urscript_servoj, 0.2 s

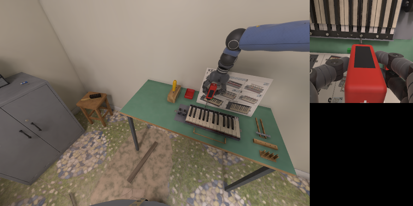R joints 114 38 -120 100 -69 8 74, 836 -261 199, 16 -1 -99, 23 97 3, 35, tips 0 -28 176, 15 30 178, -15 30 178. Torso joints 686. Base. Camera 132 3 703, 71 14 -69, 19 -98 -1
servoj([1.9964, 0.6620, -2.0887, 1.7439, -1.2046, 0.1361, 1.2829])
rq_move(196)
set_thumb([0.000, -0.028, 0.176])
set_index([0.015, 0.030, 0.178])
set_middle([-0.015, 0.030, 0.178])
set_torso([0.686])
set_base([0.000, 0.000, 0.0000])

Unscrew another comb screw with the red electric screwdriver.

servoj([1.9973, 0.6637, -2.0874, 1.7443, -1.2035, 0.1361, 1.2815])
rq_move(221)
set_thumb([0.000, 0.000, 0.164])
set_index([0.015, 0.007, 0.171])
set_middle([-0.015, 0.007, 0.171])
set_base([0.000, 0.000, 0.0001])
